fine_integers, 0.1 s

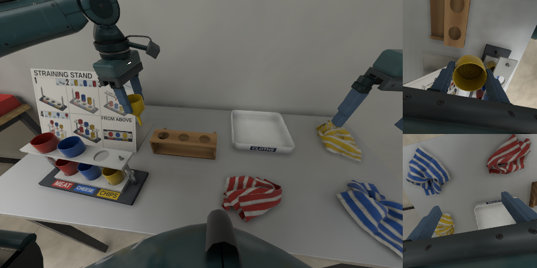R 375 -300 295, 0 0 -100, 0 100 0, 110. L 461 232 253, 1 -1 -100, -100 9 -1, 53. Base. Head 6 43. Camera 112 8 478, 73 7 -68, 10 -100 0
37531,-30020,29467,0,-31412,-14,11000,46099,23196,25344,-21191,23158,-173,5284,0,0,0,981,7502

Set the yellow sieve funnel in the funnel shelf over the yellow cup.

37527,-30006,29477,0,-31417,-3,11000,42894,25190,26244,-21216,23173,-107,5022,-7,0,0,978,7504
